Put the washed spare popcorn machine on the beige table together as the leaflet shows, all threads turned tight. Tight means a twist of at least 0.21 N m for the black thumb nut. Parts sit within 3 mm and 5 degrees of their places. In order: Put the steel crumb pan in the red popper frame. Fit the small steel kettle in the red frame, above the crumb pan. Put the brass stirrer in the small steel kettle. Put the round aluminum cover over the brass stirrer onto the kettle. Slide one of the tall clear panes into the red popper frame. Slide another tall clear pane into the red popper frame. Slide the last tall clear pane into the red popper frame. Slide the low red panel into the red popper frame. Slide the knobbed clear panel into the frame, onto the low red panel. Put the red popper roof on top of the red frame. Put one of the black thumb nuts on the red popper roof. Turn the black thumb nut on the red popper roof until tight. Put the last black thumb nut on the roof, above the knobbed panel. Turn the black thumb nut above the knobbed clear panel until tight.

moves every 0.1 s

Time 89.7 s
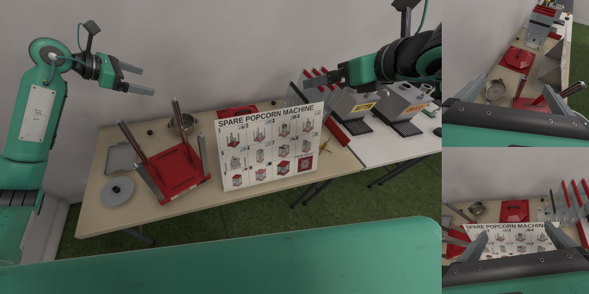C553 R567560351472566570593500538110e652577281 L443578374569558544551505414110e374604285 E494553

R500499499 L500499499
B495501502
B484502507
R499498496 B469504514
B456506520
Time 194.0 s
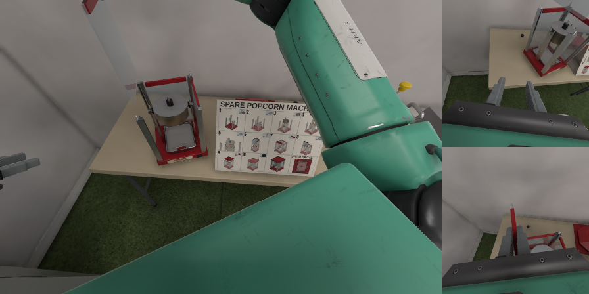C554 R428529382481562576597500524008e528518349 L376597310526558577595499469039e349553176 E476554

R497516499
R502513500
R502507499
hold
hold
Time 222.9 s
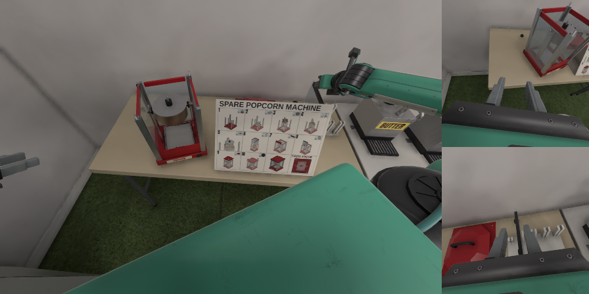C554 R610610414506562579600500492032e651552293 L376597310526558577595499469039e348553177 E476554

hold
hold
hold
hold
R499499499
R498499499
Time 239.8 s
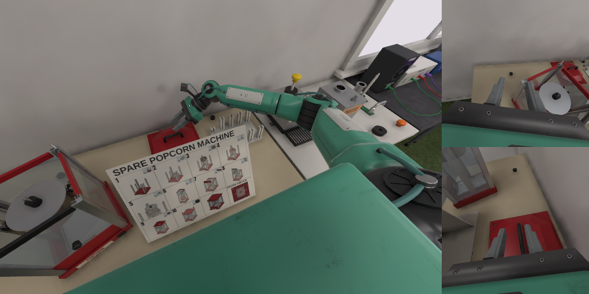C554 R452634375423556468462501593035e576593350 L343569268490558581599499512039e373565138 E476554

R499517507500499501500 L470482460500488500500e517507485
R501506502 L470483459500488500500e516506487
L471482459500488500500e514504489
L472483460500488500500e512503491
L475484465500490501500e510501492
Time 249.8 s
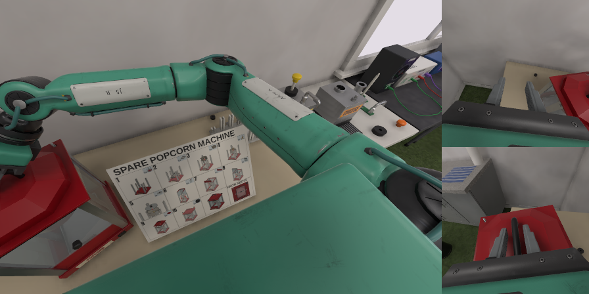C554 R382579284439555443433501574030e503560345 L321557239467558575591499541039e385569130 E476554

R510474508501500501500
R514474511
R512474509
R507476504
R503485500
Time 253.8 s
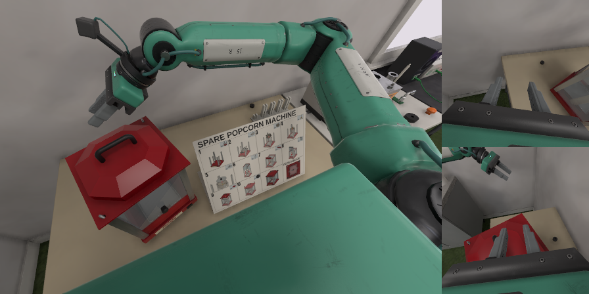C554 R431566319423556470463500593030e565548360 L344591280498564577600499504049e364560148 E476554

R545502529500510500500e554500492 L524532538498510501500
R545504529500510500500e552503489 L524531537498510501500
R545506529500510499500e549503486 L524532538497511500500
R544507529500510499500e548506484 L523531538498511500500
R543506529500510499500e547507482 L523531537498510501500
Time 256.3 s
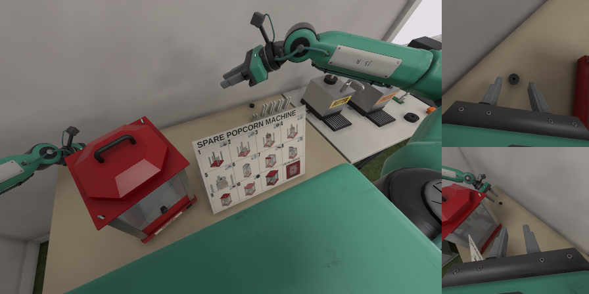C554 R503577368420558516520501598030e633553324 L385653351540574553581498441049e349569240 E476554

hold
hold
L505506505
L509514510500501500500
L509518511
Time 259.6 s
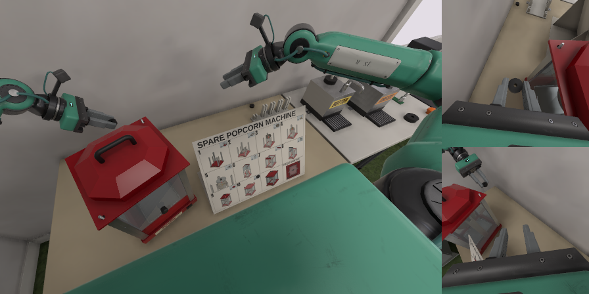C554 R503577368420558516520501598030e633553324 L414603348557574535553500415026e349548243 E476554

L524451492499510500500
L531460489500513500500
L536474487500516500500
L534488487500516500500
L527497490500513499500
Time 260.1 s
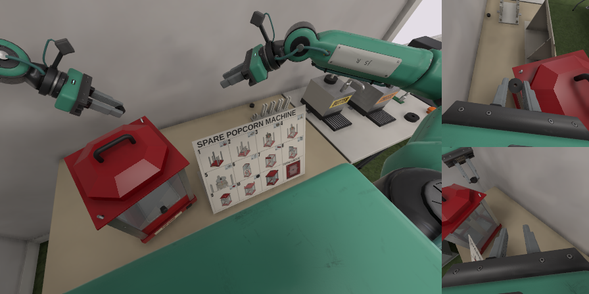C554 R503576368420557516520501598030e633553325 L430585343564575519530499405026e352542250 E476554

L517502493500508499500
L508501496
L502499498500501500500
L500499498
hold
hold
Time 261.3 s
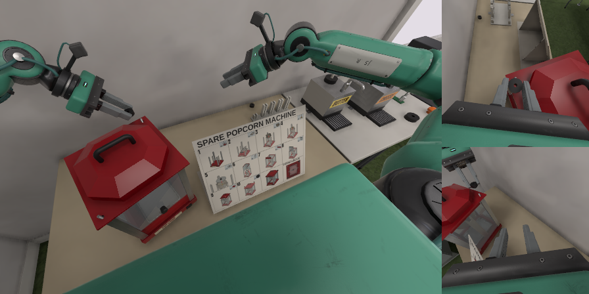C554 R503576368420557516520501598030e633553324 L436587342565574514522499403026e354543254 E476554

L505501500
L504501500
L504502499
L504502499
L505501500
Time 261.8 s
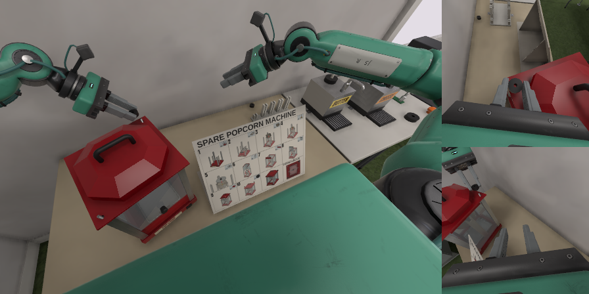C554 R503576368420557516520501598030e633553324 L439588342565574514522499403026e354543255 E476554

L505501500
L504502500
L504502500
L503502500
L502503499
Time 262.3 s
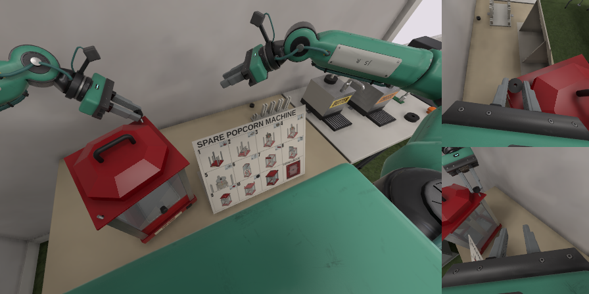C554 R503576368420557516520501598030e633553324 L441589343565574514522499403026e355544257 E476554

L501504499
L500504499
L499504499
L499505498
L499507498
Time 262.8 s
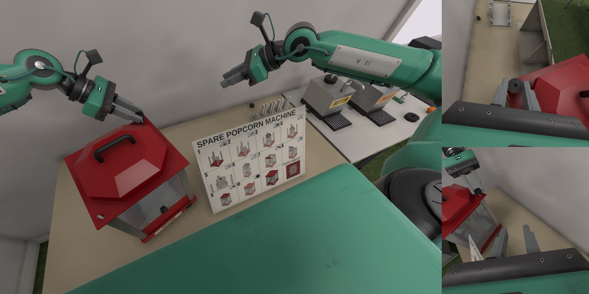C554 R503576368420557516520501598030e633553325 L441591344566574515523499403026e355545257 E476554

L499500499500500500500
hold
L500500499
L500500498500500501500
hold
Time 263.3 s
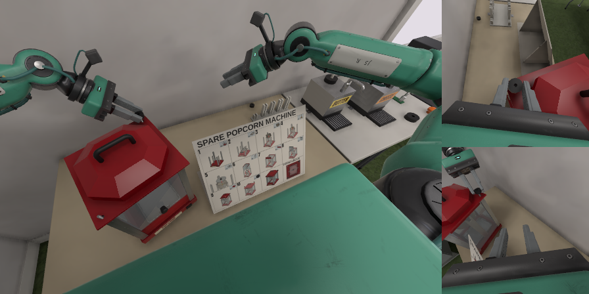C554 R503576368420558516520501598030e633553324 L441590343566574515523499403026e355545257 E476554

hold
hold
hold
L500501498
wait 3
L500502498
L499502498
L499501499
L500501500
hold
L501502499
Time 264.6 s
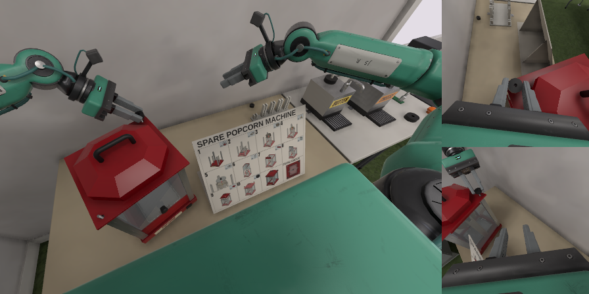C554 R503576368420557516520501598030e633553325 L442591344566574515523499403026e355545258 E476554

hold
L501501498
L501501497
L501501496
hold
L499502497
hold
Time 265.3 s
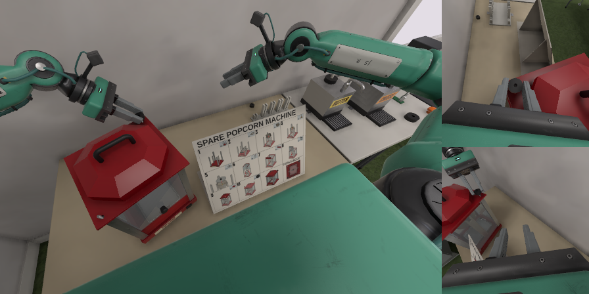C554 R503576368420557516520501598030e633553324 L442591343565574514522499403026e355545257 E476554

L500500499
L500500499
L500501498
L499502498
L500502499
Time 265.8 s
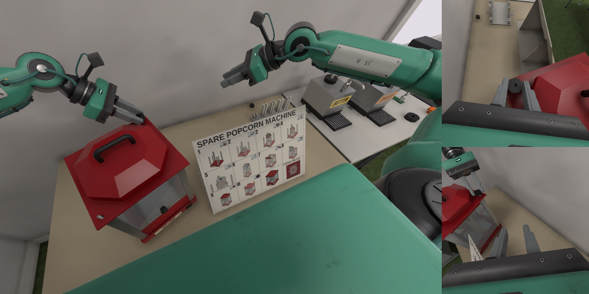C554 R503576368420557516520501598030e633553324 L442592343566574514522499403026e355545257 E476554

L500502499
L500502498
L500502498
hold
L499503498
L499503498499500501500
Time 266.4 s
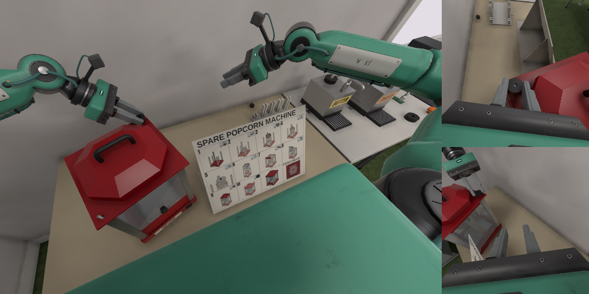C554 R503576368420557516520501598030e633553324 L442593343566574515523499403026e355546257 E476554

hold
hold
L500502499500501500500
hold
L499499499500500500500
L499499499500499500500
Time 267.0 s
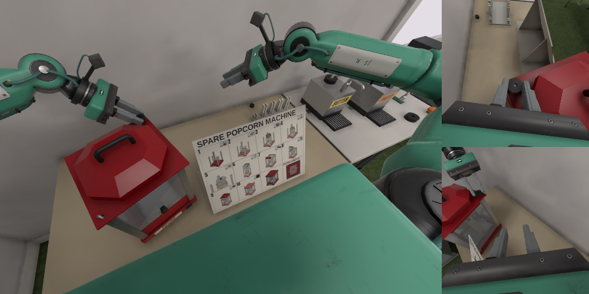C554 R503576368420557516520501598030e633553325 L442593343566574514522499402026e355546257 E476554

hold
hold
hold
L499500499498500507510
L499501499497500513500
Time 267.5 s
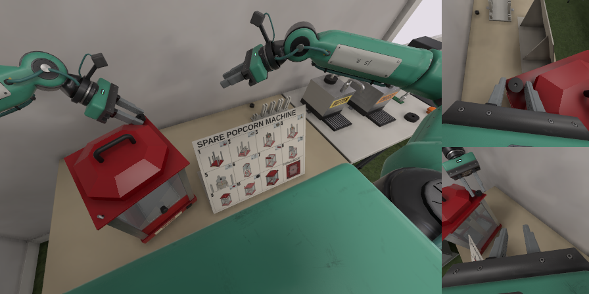C554 R503576368420558516520501598030e633553325 L442593343561578513522499403036e356544258 E476554

L500500498496500516500
L500500498496500516500
L499500498497500517500
L498500498497500517500
L499500498497500516500
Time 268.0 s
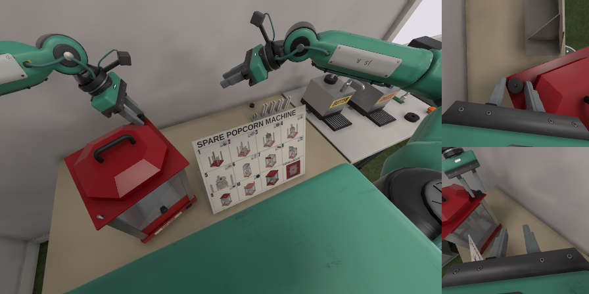C554 R503576368420557516520501598030e633553324 L441594343534594507523499403036e363531266 E476554

L499500499496500516500e521477517
L499500499496500516500
L499500498497500516500
L499500498497500516500
L499500498497499515500
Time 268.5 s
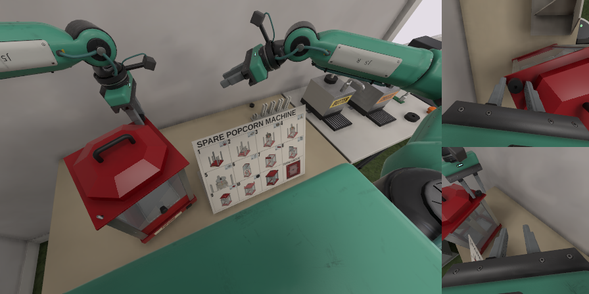C554 R503576368420557516520501598030e633553324 L440594343505600501523500403036e375520274 E476554

L500499499498492509500
L499499498499482503500
L498499498500466500500e506490501
L499500498500452500500
L501499499500445500500
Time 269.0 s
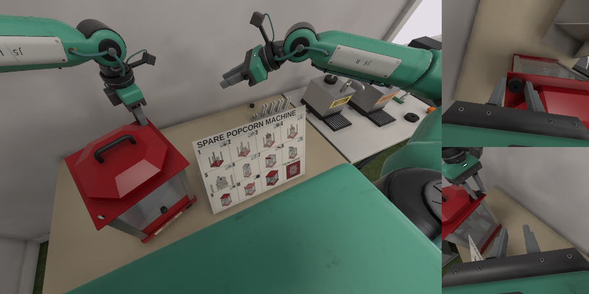C554 R503576368420558516520501598030e633553324 L440595343500600499565500424036e380514277 E476554

L501499499500444500500e510486500
L500499499501444500500
L499499498501445500500
L499499498500444500500e512485499
L499499499500444500500
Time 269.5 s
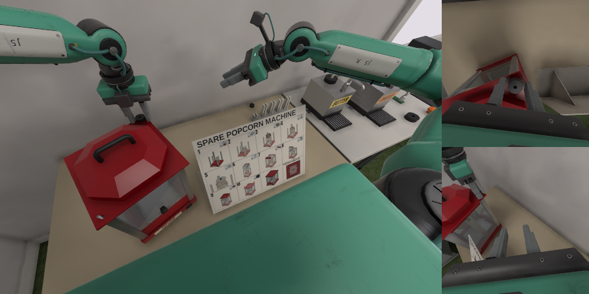C554 R503576368420557516520501598030e633553324 L440594343500600499596501529036e385505276 E476554

L500499499500445500500
L500499499500445500500e515483500
L499499499501444500500
L499498499501444500500e508492500
L500499498500444500500e501502501
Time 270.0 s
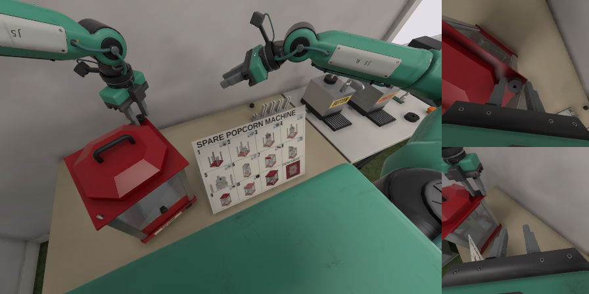C554 R503576368420557516520501598030e633553324 L440594343500600500534500594036e392497275 E476554

L499500498500447500500e502502502
L499500499500460500500
L500499498500476500464
L500498498500495500500
L500499498500514500500
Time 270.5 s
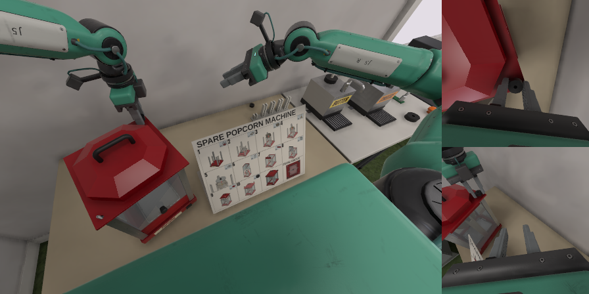C554 R503576368420557516520501598030e633553324 L440594343499600499478501598026e394496275 E476554

L500499499500534499500
L500499499500548500500
L499499499500554500500
L499499499500556500500
L500499499500556499500
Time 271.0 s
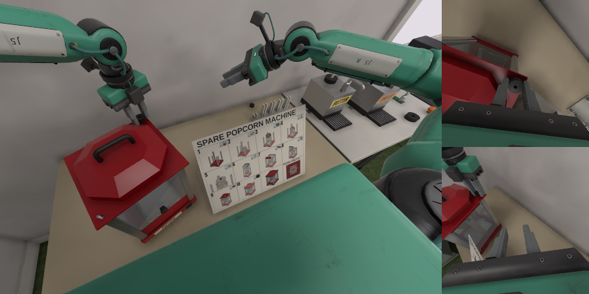C554 R503576368420557516520501598030e633553324 L440594342499600499556501583026e386504275 E476554

L500499499500556499500e489517503
L500499499500555500500
L500499499500555500500
L500499499500556500500
L500499499500556500500
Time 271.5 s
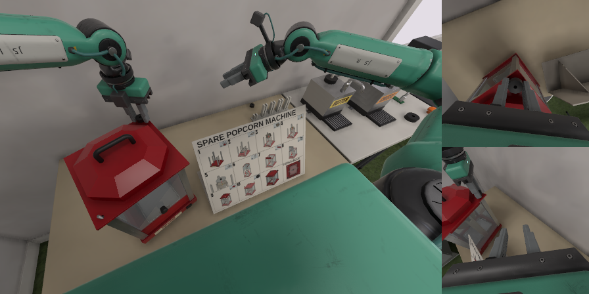C554 R503576368420558516520501598030e633553324 L440594342499600499599500484026e381513277 E476554

L500499499500555499500e494514503
L500499499500556499500
L500499499500556500500
L500499499500555499500
L500500499500556499500e496513502
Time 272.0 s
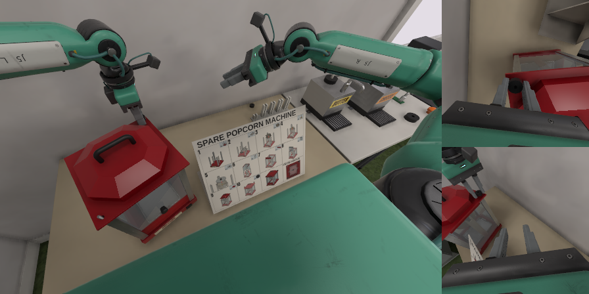C554 R503577368420558516520501598030e633553324 L440595343499600499546500411026e377521277 E476554

L500500499500556499500
L500500499500556500500
L500500498500555500500
L500500498500555499500e498511502
L500500498500556499500
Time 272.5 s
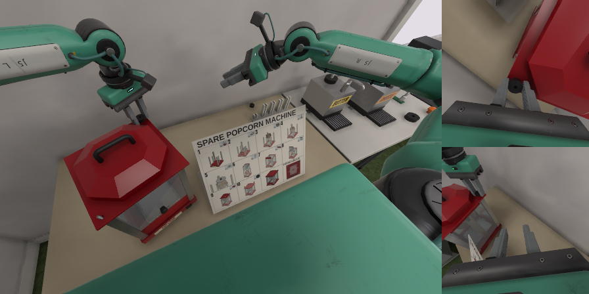C554 R503576368420557516520501598030e633553324 L440594343500600500438500421026e375526278 E476554

L500500498500556500500
L500500498500556500500
L500500498500556500500e499508502
L500500498500556500500
L500500498500555500500
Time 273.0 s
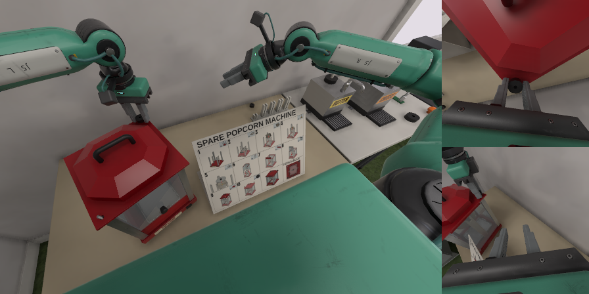C554 R503576368420557516520501598030e633553324 L440594343500600500401500513026e374531278 E476554

L500500498500552500500
L500500498500532500500
L500500498500512500500
hold
hold
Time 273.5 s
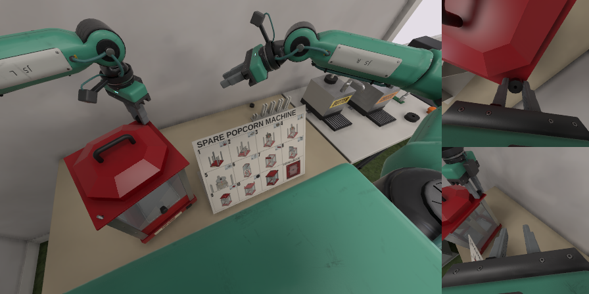C554 R503576368420557516520501598030e633553324 L440594343500600500414500551026e373534279 E476554

L499500498500491500510
L499500498500481500500e502496501
L500499498500466500500
L500499498500452500500
L499499499500446500500e503492500
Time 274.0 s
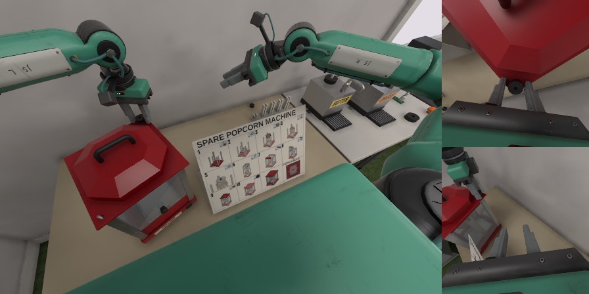C554 R503576368420557516520501598030e633553324 L440595342500600499400500495036e374532278 E476554

L499499499500446500500
L499499499500445500500
L500499499500445500500e503491500
L500499499500445500500
L500498498500446500500
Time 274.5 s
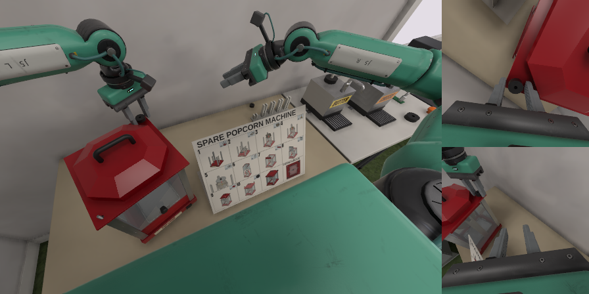C554 R503576368420557516520501598030e633553324 L440595343500600499452499412036e375527278 E476554

L500499498500446500500e504491500
L499499499501445500500
L499499499500445500500
L500499498500446500500e505489500
L500499498500446500500
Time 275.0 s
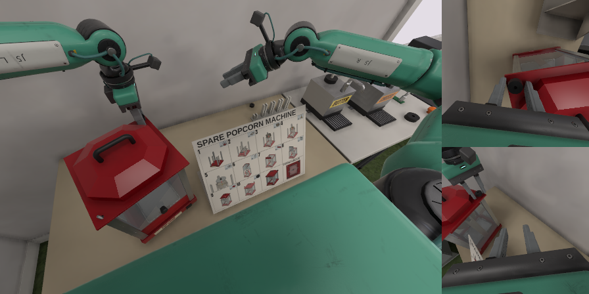C554 R503576368420557516520501598030e633553324 L440595342500600499549499413036e377521277 E476554

L500499499501445500500
L499499499500445500500e506488500
L499499499500446500500
L499499499500446500500
L500499498500446500500e509487500
